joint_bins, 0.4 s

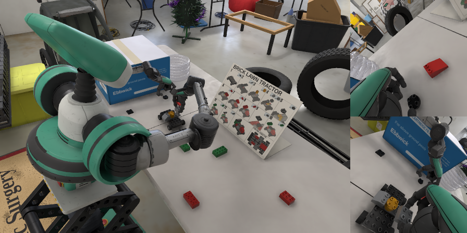R joints 93 11 -83 67 97 -58 -33, 585 105 831, 0 -1 -100, 13 99 -1, 15, tips 19 25 124, 19 65 126, 7 45 63, -10 43 56, -22 42 51. L joints 64 51 -52 78 58 -54 13, 674 322 762, 0 0 -100, -99 14 0, 29, tips 16 -17 107, 16 -78 108, 6 -43 74, -10 -40 66, -22 -39 60. Torso joints 173. Base. Camera -144 -707 1629, 52 60 -62, 76 -65 1

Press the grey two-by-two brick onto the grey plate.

122 113 128 109 126 132 121 1 128 128 128 128 128 128 128 128 128 128 128 128 128 128 128 128 128 128 128 128 128 128 76 128 128 128 128 128 128 128 128 128 128 128 128 128 128 128 128 128 128 128
